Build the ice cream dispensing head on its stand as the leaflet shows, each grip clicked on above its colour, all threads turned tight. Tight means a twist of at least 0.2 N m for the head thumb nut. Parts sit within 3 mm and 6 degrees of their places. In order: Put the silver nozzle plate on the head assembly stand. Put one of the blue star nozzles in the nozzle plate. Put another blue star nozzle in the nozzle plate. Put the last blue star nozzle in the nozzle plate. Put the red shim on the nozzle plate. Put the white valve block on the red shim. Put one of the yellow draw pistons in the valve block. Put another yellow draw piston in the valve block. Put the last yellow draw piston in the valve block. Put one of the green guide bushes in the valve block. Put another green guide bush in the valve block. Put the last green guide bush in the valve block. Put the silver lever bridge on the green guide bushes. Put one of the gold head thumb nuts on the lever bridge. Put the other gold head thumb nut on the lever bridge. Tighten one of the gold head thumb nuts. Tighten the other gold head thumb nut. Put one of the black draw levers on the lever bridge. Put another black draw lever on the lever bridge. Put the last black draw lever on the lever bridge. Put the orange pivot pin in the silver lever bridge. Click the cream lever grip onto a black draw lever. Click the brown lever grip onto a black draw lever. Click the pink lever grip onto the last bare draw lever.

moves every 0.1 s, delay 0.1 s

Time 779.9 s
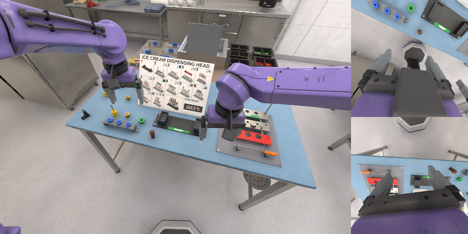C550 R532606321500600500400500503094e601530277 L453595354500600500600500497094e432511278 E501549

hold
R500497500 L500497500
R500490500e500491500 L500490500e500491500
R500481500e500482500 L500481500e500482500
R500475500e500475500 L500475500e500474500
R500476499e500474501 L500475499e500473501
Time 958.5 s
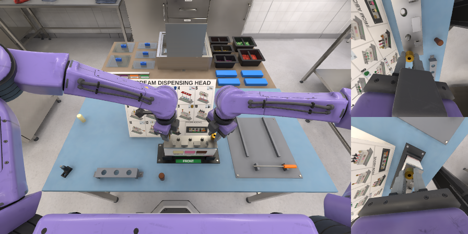C555 R537634323500600500547500412023e610557288 L489634324500600501455501411022e418538303 E500555

R500501499499569500500e495487500 L500501499500568501500e486527508
R500500499500569500500 L500501499500568501500
R500500499499569500500e493486501 L500501499500568501500
R499500499499568500500 L500501499499569500500
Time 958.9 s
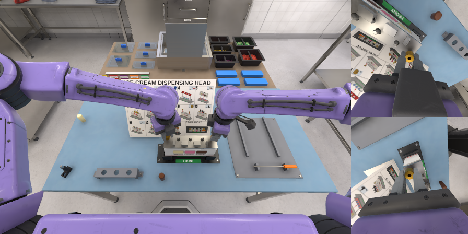C555 R537634323500600500471500404023e608552288 L489634324500600501405500468022e414546305 E500555

R499500499499568500500e492484500 L500501499499569500500e490526504
R499500499500568500500 L499501499500569501500
R499500499500568500500e491483499 L499501499500569500500e492526503
R499500499500568500500 L499501499500569500500
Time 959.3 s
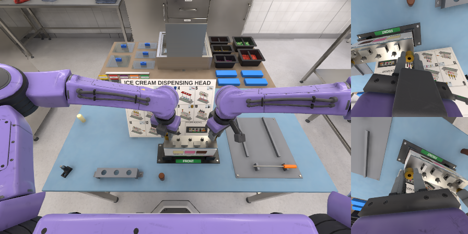C555 R537634323500600500412500453023e605546288 L489634324500600500411500545022e410554307 E500555

R499500499499568500500e489482499 L499501499500569501500e494524503
R499500499499568500500 L499501499500569501500
R499500499499565500500e486481499 L499501499500565501500
R499500499500547500500 L499501499500547500500
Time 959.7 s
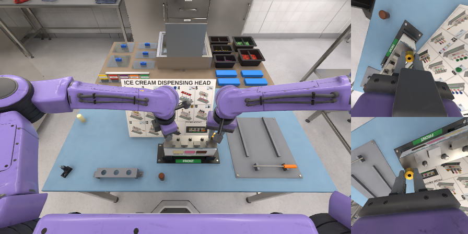C555 R537634323500600500404500529023e602540288 L489634324500600500469500595022e408562307 E500555

hold
R500500499
hold
hold
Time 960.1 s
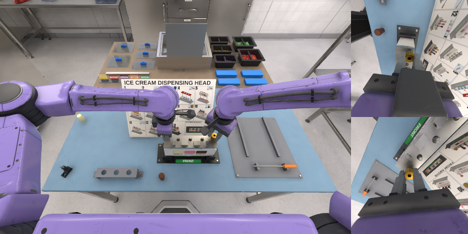C555 R537634323500600500424500565022e599536288 L489634324500600500509500600022e407565308 E500555

R500500499500500500512 L499501499500500500512
hold
L500499499
hold
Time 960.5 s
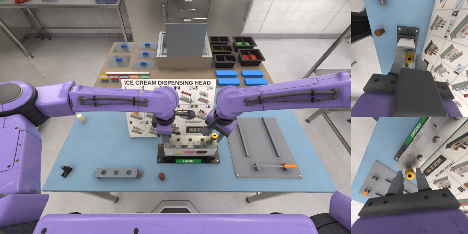C555 R537634323500600499424500565034e599536288 L489634324500600500509500600034e407565308 E500555

R500499501500496500500 L501499500500497500500
R500500501500478500500e505508501 L500500500500479500500e502495501
R499500500500457500500 L500500500500457500500
R500500500500441500500e513521502 L500500500500441500500e504483500
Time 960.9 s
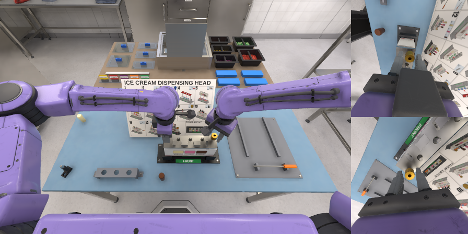C555 R537634323500600500420500560034e600536288 L489634323500600500504500600034e408565308 E500555

R500500500501434500500 L500499500500434500500
R501500500500433500500e514522501 L500500500500432500500e504480499
R500500500500432500500 L500499500500432500500
R500500500500432500500e511520501 L499500500500432500500
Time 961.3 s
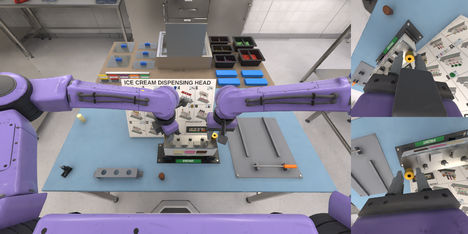C555 R537634323500600500400500494034e604543288 L489634324500600500438500578034e409558307 E500555

R500500500500432501500 L499500500500432500500
R500500499500432501500e509519500 L500500500500432500500e508479497
R500500500500432500500 L500500500500432500500
R500500500501432500500e506517501 L500499500500432500500
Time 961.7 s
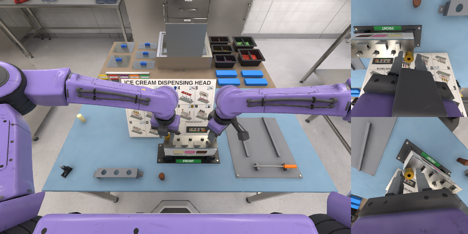C555 R537634323500600499434499425034e607549288 L489634323500600500401500511034e412550306 E500555

R500500500501432500500 L499500500500432500500
R500500500500432500500e507517500 L500500500500432500500e513476494
R500500499500432500500 L500500500500432500500
R500500500500432500500 L500500500500432500500
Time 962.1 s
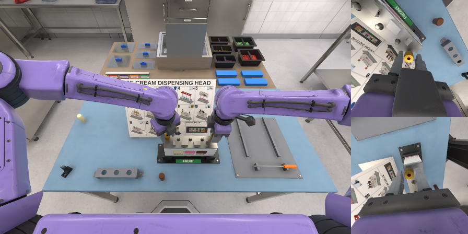C555 R537634323500600500506500400034e609554289 L489634323500600500422500438034e416543304 E500555

R500500500500432501500e505515499 L500499500500432500500e517476491
R500500500500432501500 L500499500500432500500
R500500500500432500500 L500499500500432500500
R500500500500432500500e503514500 L500500500500432500500e522476488
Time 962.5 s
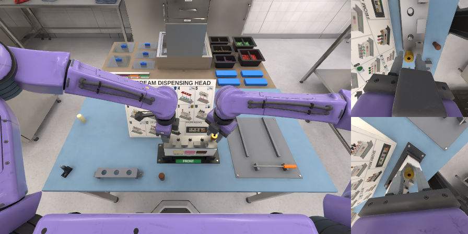C555 R537634323500600499575500434034e610559289 L489634323500600500489500401034e421535302 E500555

R500500500501432500500 L500500500500432500500
R500501500500432501500 L499500500500432500500
R500500500500432501500e503513499 L499500500500432500500e527478484
R500500499500432500500 L500500500500432500500
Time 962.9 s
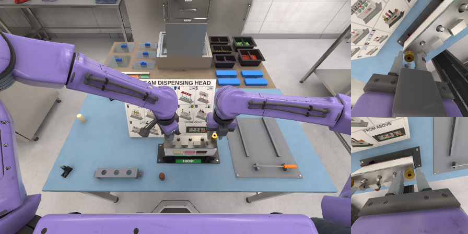C555 R537634323500600500600500506034e611563288 L489634323500600500562500422034e429526297 E500555

R500500499500432500500 L500500500500433500500
R500500500500432500500e502513499 L500499501500433500500e530483482
R500500500500432501500 L500499501501433500500
R500500500500432501500 L500499500501432500500
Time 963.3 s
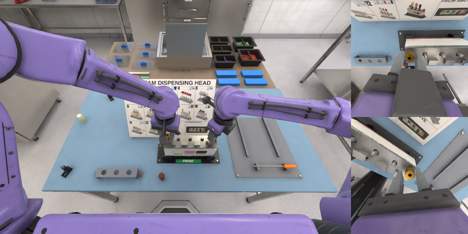C555 R537634323500600499566500575034e612567289 L489634323500600500599500489034e439520291 E500555

R500500500500436501500 L500500500501436500500e527490482
R500500500500454500500 L500500500500454499500
R500500500500475500500 L499500500500475499500
L499500500
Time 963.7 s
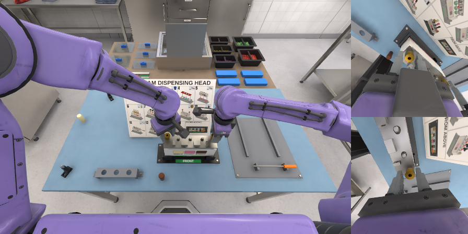C555 R537634323500600499500501600034e612571288 L489634324500600500582500558034e448516285 E500555

hold
hold
R500500499500500500466 L501500500500501500466
hold
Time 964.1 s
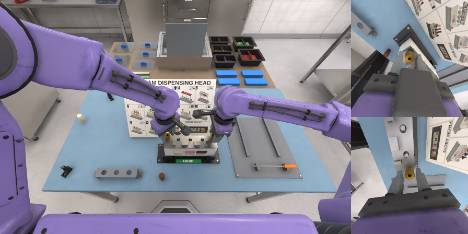C555 R537634323500600500492500600034e613571288 L489634324500600500577500564034e449516285 E500555

L500500500
hold
hold
R499501499
R499501500500504500500 L500501500500503500500
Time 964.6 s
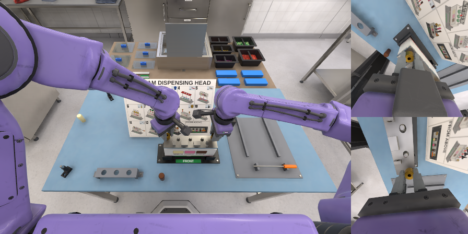C555 R537634323500600500492500600022e612571288 L489634324500600500577500563022e449516285 E500555

R499501500500522500500e499500501 L500501500500521500500
R499501500500543500500 L500501500500543500500
R499501500500559500500 L500501500500560500500
R500501500500566500500e499491500 L500501500500566500500
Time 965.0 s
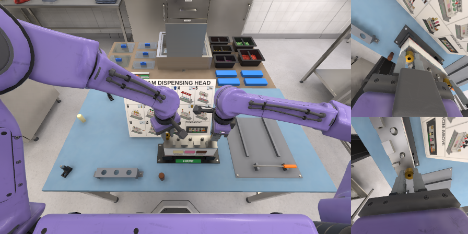C555 R537634323500600500520501598022e612571288 L489634324500600500592500539022e446517287 E500555

R500501500500569500500 L500501500500568500500
R500501500500569499500 L500501500500568500500e468518520
R500501500500569499500e497490502 L499501500500568500500
R500501500500569499500 L499501500500568500500
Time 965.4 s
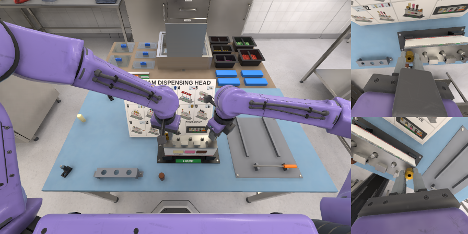C555 R537634323500600500583500556022e612567288 L489634324500600500593500464022e437521293 E500555

R499501500500569499500 L499501500500568501500
R499501500500568499500e497488501 L499501500500568501500e473525516
R499501500499568499500 L499501500500568501500
R499501500499568500500 L499501500500568500500
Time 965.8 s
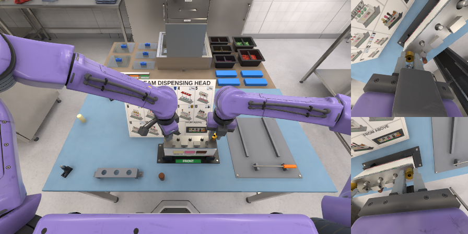C555 R536635324500600500598500480022e611563289 L489635324500600500540500408022e427528298 E500555

R499501500499568500500e497488501 L499501500500568500500e478527512
R499501500499568500500 L499501500500568500500
R499501500499568500500e496489501 L499501500500568500500e481528510
R499501500499568500500 L499501500500568500500
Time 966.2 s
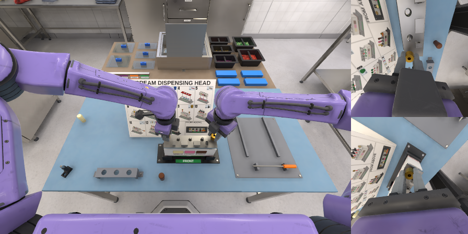C555 R537635324500600500555500417022e610559289 L489634324500600500464500407022e419537303 E500555

R499501500499568500500e495487501 L499501500500568500500e485526507
R499501500499568500500 L499501500500568501500
R499501500499568500500e494486500 L499501500500568501500e488527507
R499501500499568500500 L499501500500568500500
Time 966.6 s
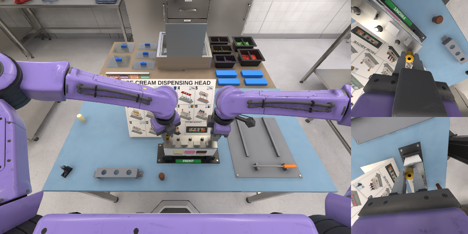C555 R537634324500600500481500402022e609554289 L489634324500600500408500460022e414545305 E500555

R499501500499568500500e493487501 L499501500500568500500
R499501500499569500500 L500501500500568500500
R499501500499569500500e492484500 L500501500500568500500e493523504
R499500500499569500500 L500501500500568500500
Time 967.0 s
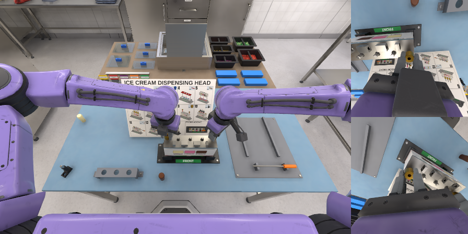C555 R537635324500600500417500445022e606549289 L488634324500600500407500536022e411553307 E500555

R499500500499568500500e490482499 L500501500500568500500e494524503
R499500500500568500500 L500501500500568501500
R499500500500568500500e489482499 L500501500500568501500e496523502
R499500500500565500500 L500501500500565500500
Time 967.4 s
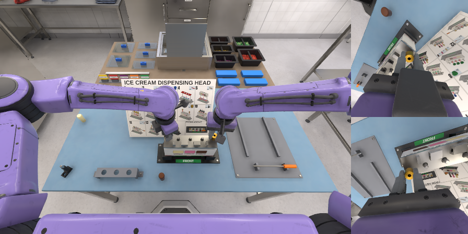C555 R537634323500600500402500520022e603542288 L488634324500600500460500592022e408560308 E500555

R499500500500546500500 L500501500500547500500
R499500500500525500500
hold
hold
